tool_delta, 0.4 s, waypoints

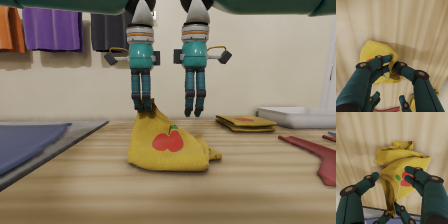R 58 38 369, -1 98 20, 0 20 -98, 55, tips 0 -37 146, 12 35 147, -12 36 147. L -60 41 371, 0 98 20, 0 -20 98, 0, tips 0 7 143, 12 -7 145, -12 -6 144. Base. Head 0 9. Camera 946, 0 15 99, 100 0 0

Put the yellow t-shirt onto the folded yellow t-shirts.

R477471516477500501501i500500500m500500500 L547542598522500500500t500485492i500512495m500509496 E500501
